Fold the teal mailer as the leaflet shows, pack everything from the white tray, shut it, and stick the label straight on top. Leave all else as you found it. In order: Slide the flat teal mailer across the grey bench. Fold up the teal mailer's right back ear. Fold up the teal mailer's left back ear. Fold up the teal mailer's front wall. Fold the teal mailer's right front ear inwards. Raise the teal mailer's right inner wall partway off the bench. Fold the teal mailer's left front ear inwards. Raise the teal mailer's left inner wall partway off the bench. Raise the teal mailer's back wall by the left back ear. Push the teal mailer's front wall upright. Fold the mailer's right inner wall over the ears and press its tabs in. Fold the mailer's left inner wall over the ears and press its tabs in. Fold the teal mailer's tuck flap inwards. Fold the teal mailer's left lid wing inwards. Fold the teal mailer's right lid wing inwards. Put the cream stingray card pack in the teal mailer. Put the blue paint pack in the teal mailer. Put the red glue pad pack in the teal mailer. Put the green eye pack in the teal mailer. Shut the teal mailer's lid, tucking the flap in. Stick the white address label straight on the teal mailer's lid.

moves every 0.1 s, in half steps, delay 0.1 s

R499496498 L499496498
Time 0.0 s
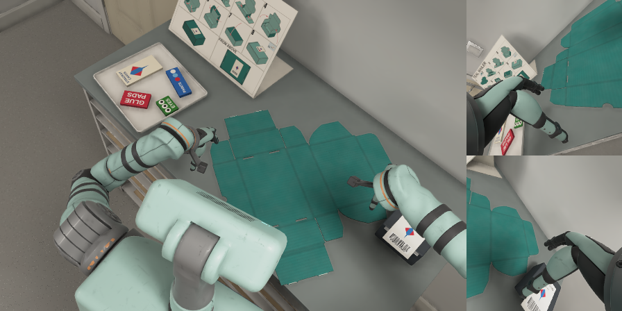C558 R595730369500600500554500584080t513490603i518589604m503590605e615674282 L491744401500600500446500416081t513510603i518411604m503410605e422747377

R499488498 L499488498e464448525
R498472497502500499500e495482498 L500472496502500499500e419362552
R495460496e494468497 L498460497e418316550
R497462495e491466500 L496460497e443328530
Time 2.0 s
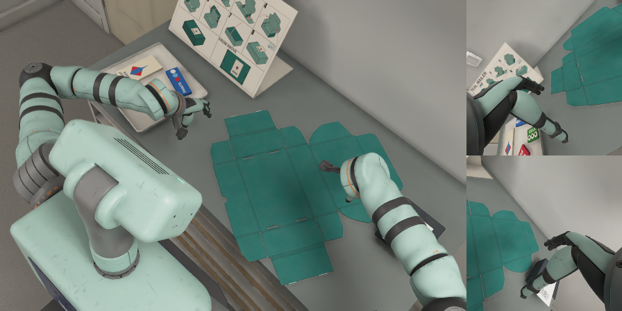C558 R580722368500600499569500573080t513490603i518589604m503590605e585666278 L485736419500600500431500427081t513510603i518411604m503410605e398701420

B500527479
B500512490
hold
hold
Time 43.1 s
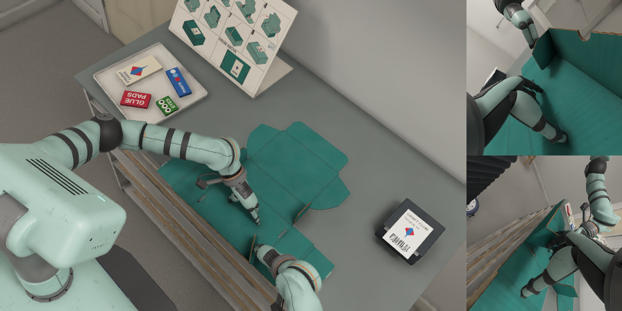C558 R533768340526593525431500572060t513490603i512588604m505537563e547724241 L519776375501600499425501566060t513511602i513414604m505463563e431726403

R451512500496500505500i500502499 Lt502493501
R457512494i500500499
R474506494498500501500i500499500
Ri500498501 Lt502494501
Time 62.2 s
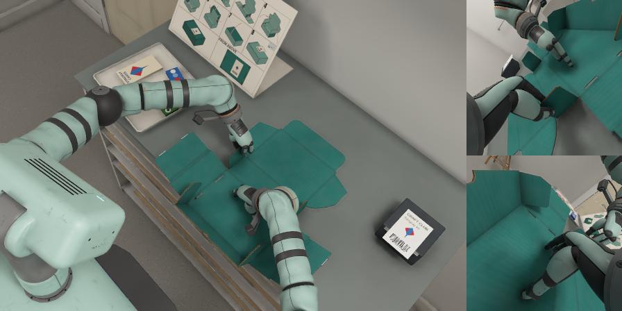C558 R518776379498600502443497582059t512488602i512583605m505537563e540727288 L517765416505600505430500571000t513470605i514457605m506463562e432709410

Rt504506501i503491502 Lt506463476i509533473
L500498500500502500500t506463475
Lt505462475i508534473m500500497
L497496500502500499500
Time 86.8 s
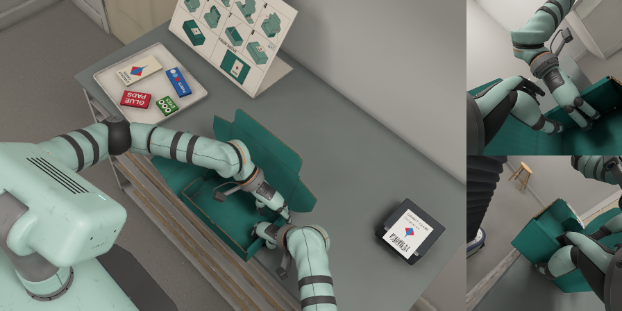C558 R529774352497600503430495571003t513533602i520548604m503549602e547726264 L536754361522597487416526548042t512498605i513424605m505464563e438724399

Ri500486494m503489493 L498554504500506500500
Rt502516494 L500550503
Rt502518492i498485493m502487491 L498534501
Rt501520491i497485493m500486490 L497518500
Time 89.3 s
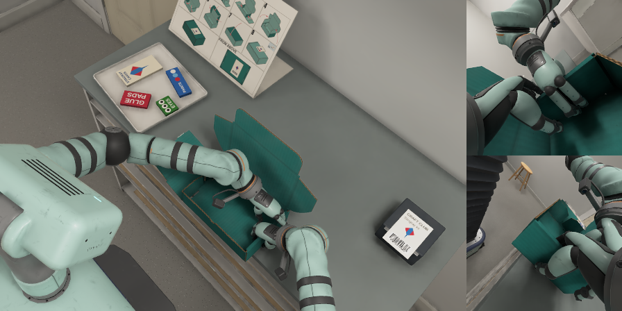C558 R529774352497600504430495571006t513532602i518550605m503550604e547726264 L536766362524596487418528550041t512498605i513424605m505465561e437730396

Lm500501507
Ri500499500 L497530500
L497520500
L498510501
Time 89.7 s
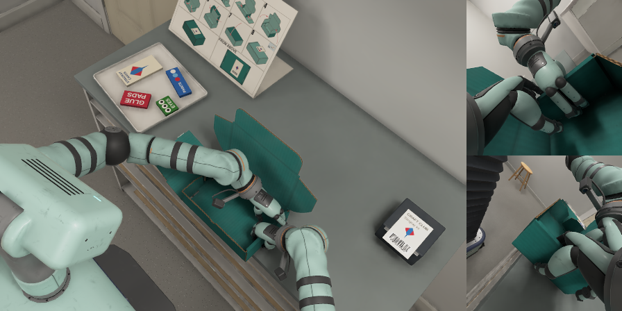C558 R529774352497600504430495571007t513530603i518550604m503550604e547727264 L536765362524596487418528550041t512498605i513424605m505465563e437730396

Rt500501500 L498500501m500500506
L499486498e503498500
L499454498m500499503
L499428498m500499497
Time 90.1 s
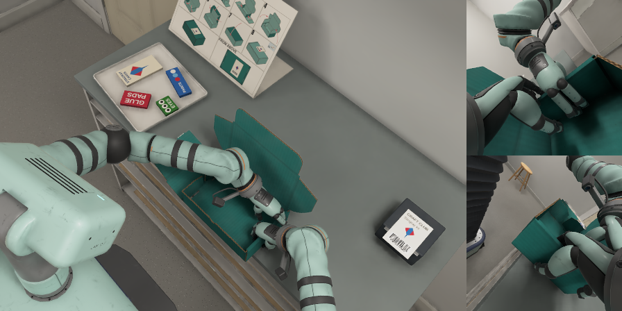C558 R529774353496600504430495571006t513530603i518550605m503550604e547727264 L536764362522597487417526550041t512498605i513424605m505466569e437729396

L499448498m500499495
hold
Lm500499497
Lm500499497
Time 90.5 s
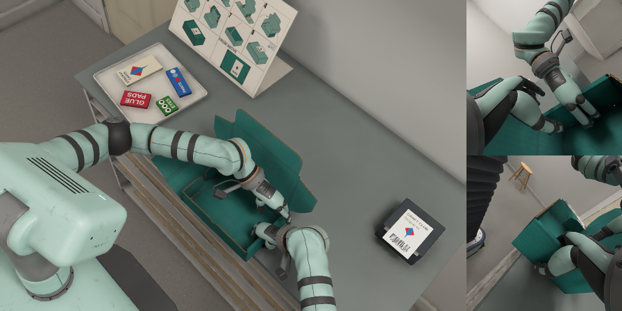C558 R529774352496600504430495571007t513530603i518550605m503550604e547727264 L536754362522597487417526550041t512498605i513424605m505465565e438725399

hold
L497498500
R497502500
R496500501500502500500t500501500i500500501
R496500501t500499500i500501500m500501500
Rt500498500i500502500m500502500
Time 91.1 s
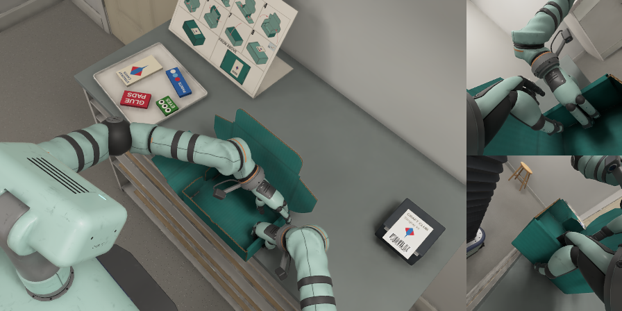C558 R529774353497600504430495572007t513530604i518550605m503550604e547726264 L536754362522597487417526550042t512498605i513424605m505464562e438725399

Rt500497500i500503500m500503500
Rt500497500i500503500m500503500
Rt500497500i500503500
Rt500497500i500503500m500502501
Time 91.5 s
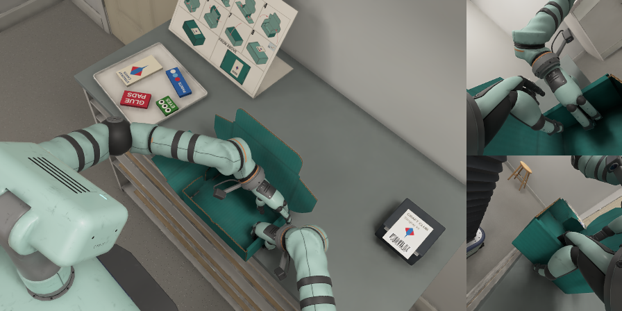C558 R529775353497600504430495572012t513527604i518552605m503552604e547727264 L536755362522597487417526550042t512498605i513424605m505464562e438725399

Rt500497500m500502501
Rt500497501m500502501
Ri500501500m500502501
hold
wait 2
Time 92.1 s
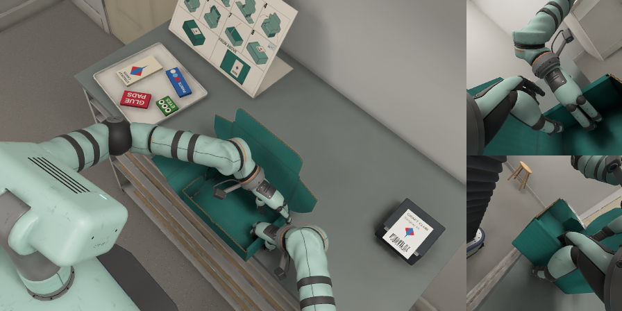C558 R529775353496600504430495572021t513523605i518556605m503556605e547727264 L536755362522597487417526550042t512498605i513424605m505464562e438725399

hold
R498496497
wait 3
Li500499500m500500501
Lt500503500i501496500m500499510
Lt500508500i503492500m499489528
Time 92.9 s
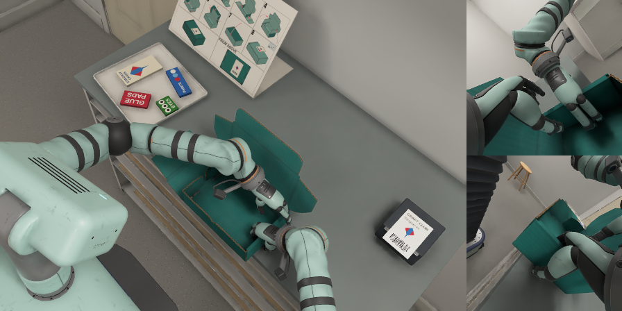C558 R529774352496600504430495572021t513523605i518556605m503556605e547727263 L536755362522597487417526550042t512498605i513423605m505464563e438725399

Lt500511499i505490499m498463539
Lt501509498i504492499m499452531
Lm500463514
Lm500479501
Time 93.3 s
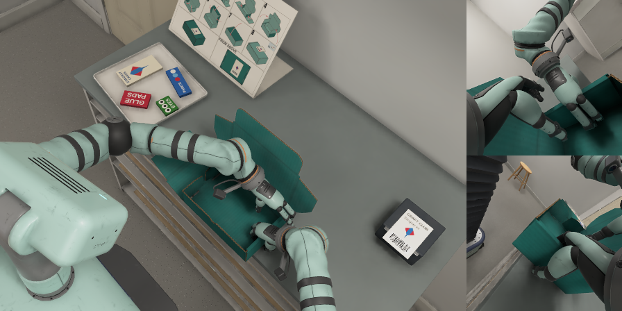C558 R529774352496600504430495572021t513523605i518556605m503556605e547727263 L536755362522597487417526550078t513509604i517412604m503425606e438725399

Lm500490499
hold
Rt500503500i500499500m500498500 L494496502t499493501i500502500m500503500
Rt500506500i500496500m500495500 L467486519499502498500t499487501i500507501m500511500
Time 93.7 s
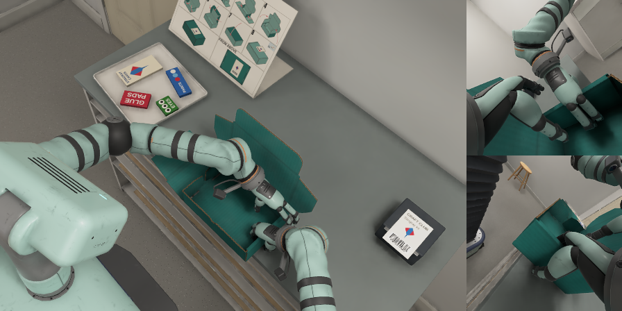C558 R529774352496600504430495572020t513523605i518556605m503556605e547727263 L536755362522597487417526550081t513510603i518411604m504411605e438725399

Rm500495500 L433474540499506498500t500484501i500512501m500512500
Rt500505500i500496500m500495500 L418470550499506498500t500486500i500513500m500512500
Ri500496500m500496500 L415470552500506500500t500493500i500512500m500512500
Rt500503499i500499500m500499499 L416468551500506500500t500495500i500505500m500505500
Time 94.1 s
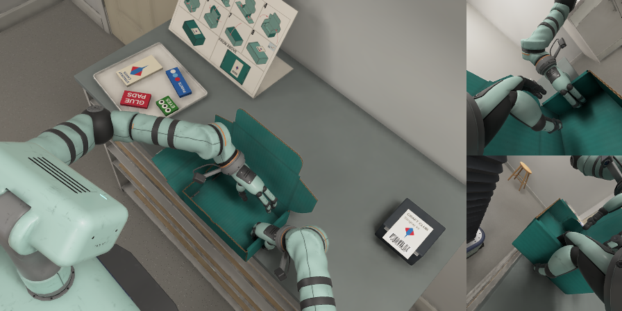C558 R529774352496600504430495572010t513529605i518551605m503551606e547727263 L522750371523596485419527552055t513493604i517425605m504426605e426723406

R499498498t502517493i499491496m500495497 L416470551500506500500i500505500m500505500
Rt504529485i499483492m501490495 L419478555498506501500t500490500i500504500m500501500
Rt504530483i499481490m501488494 L419484559497506500500t500499500i500501500m500501500
Rt504532481i498479489m501487494 L420492563499506498500t500493500i500505500m500503500
